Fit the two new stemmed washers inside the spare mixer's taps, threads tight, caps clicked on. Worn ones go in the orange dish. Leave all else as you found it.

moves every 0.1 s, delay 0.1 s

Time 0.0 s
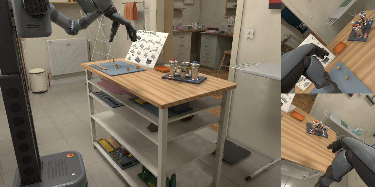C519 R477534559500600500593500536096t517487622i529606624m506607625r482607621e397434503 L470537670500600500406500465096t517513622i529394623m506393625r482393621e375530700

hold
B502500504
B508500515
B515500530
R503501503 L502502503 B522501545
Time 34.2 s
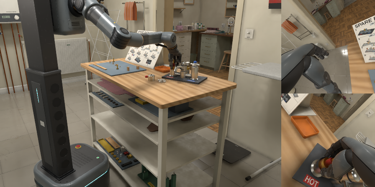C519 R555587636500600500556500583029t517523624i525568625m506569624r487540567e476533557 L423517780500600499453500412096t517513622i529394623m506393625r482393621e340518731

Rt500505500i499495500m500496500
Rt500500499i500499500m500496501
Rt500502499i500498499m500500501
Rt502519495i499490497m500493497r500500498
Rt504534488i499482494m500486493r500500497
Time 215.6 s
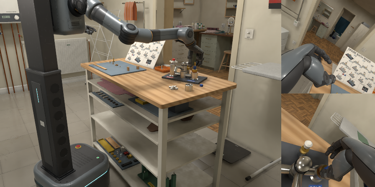C519 R586582620500600500584500555041t517520623i526578625m506578624r487540565e485530570 L396544783582537458454500411019t517478624i526429625m506456575r487460567e293514711

R509510502
R502503484t500499500
R502500476
R508499476t497499500
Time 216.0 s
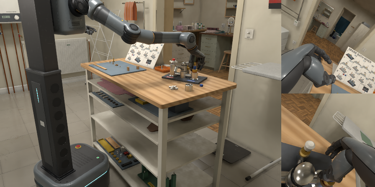C519 R590588623499600500583500555049t520515624i527580625m506580625r487540567e488530576 L397545784582537458454500411019t517478624i526429625m506456575r487460567e293514711

R518500482t492497500
R525500487t490496500 L503499498
R526500495t485500500 L505499497
R524501502499499499500t480508500 L507498496
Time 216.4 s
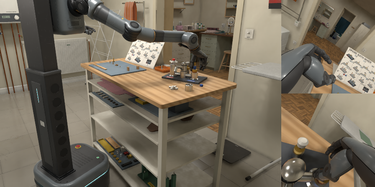C519 R594588620499600501584500554059t534505623i527580625m506580625r487540567e491527582 L395545784583537458455500411019t517478624i526429625m506456575r487460567e292514711

R518502508t478513500
R506500509t476522500
R495499509t476528499e491519482 L504499499
R488502507t483522498 L502499499
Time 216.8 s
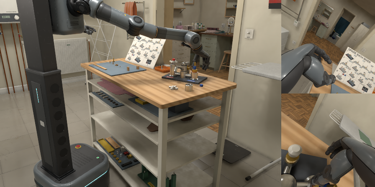C519 R598587625500600501585500553061t526502624i527580625m506580625r487540567e494522592 L396545783583537458454500411019t517478624i526429625m506456575r487460567e293514711

R481500503t494509498 L498499499
R478497488t504496501 L494500500
R485497478t505491502 L494500501
R498500473500499500500t505483503
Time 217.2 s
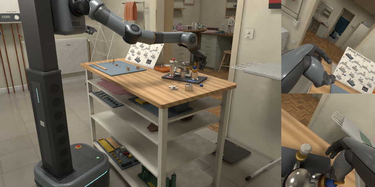C519 R592588624500600500584500554035t512528621i527580625m506580625r487540567e488531581 L397545783582537457454500411019t517478624i526429625m506456575r487460567e293514711

R510503475500499501500t501479502 L502498498
R520504479t496478501 L504498496
R522505486t489477501 L505498496
R520505495498500500500t482479500 L506498497
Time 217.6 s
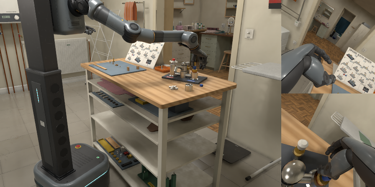C519 R594586621500600501583499555042t531521623i527580625m506580625r487540567e490528582 L395545784583537458455500411019t517478624i526429625m506456575r487460567e292514711

R517505502t479485499
R506505509500497500500t479489498 L504498496
R491503509500498500500t483492498e490519499 L501498497
R481500510t492496499e481535487 L497498498
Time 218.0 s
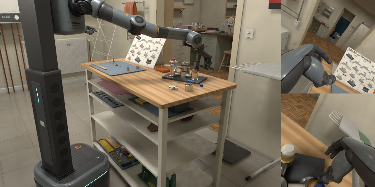C519 R601588623499600500584500554057t515506623i527580625m506580625r487540567e495520595 L398545783582537458454500411019t517478624i526429625m506456575r487460567e293514711

R479500511t499495500 L493500500
R484500510t502491500 L493500501
R491501505500500500500t504490500 L495500501
Rt506493500
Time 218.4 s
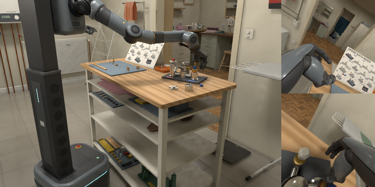C519 R594588627500600500584500555053t508511623i527580625m506580625r487540567e489531591 L397544783582537457454500411019t517478624i526429625m506456575r487460567e293514711

Rt508501501
Rt507507501
Rt504508501 L501500500
R499499499t501506500
